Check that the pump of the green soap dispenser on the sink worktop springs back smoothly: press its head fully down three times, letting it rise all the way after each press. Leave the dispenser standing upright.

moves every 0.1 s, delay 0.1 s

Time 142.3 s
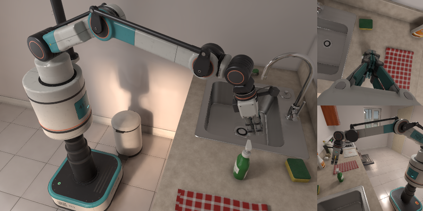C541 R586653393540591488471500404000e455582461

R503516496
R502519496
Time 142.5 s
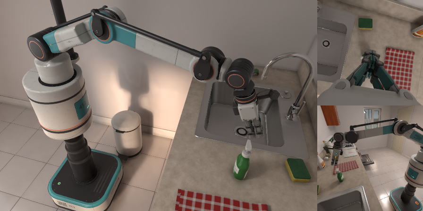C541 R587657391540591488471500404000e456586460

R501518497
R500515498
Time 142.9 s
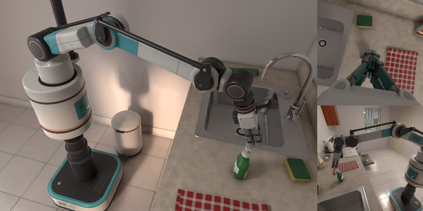C541 R588665390540591488471500404000e458590459

R501514501
R501513500
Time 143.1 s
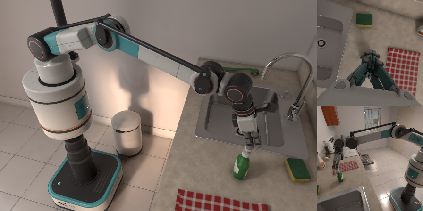C541 R588668390540591488471500404000e458592459

R502513500
R502512500
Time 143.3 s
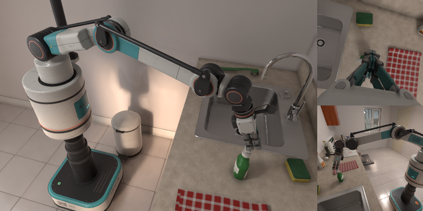C541 R588669390540591488471500404000e459594458

R502512500
R503513500500500499500
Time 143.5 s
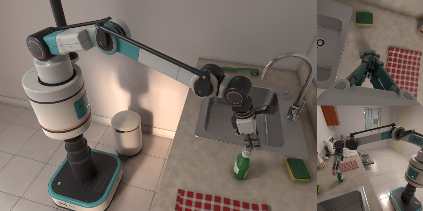C541 R588670390540591488471500404000e459595458

hold
hold
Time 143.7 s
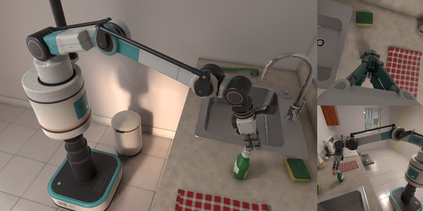C541 R588670390540591488471500404000e459596458

R502511500
R502508500
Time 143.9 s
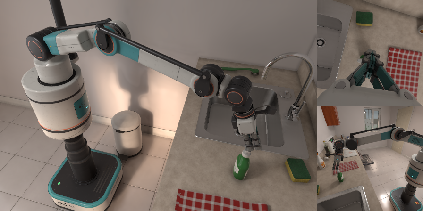C541 R588670390540591488471500404000e459596458

R500502500
R499494501
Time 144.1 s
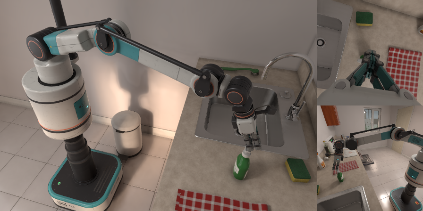C541 R588669390540591488471500404000e459595458

R497488501
R497486501
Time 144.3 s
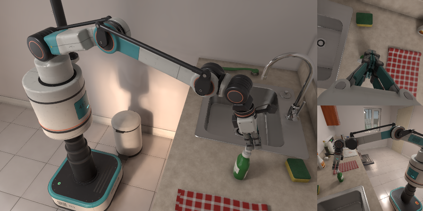C541 R588667390540591488471500404000e458592459

R498490501
R498495501
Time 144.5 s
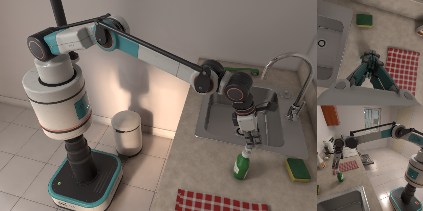C541 R588665390540591488471500404000e458590459

R498503501
R500511501
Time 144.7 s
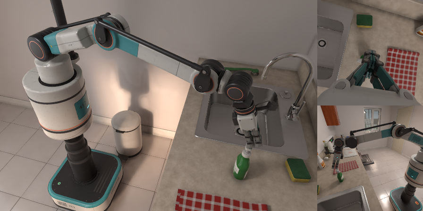C541 R588666390540591488471500404000e458590459

R501514500
R502515500
